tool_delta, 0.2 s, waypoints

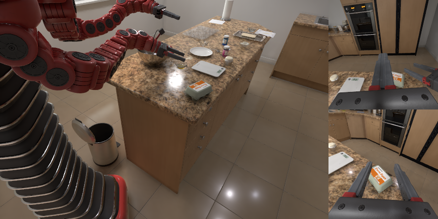R 112 431 959, 94 34 -1, -1 0 -100, 55. L 82 277 1122, 86 17 -48, -49 0 -87, 0. Camera 1602, 2 64 77, 100 -3 0

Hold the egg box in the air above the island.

R494500502 L495500501500500500501
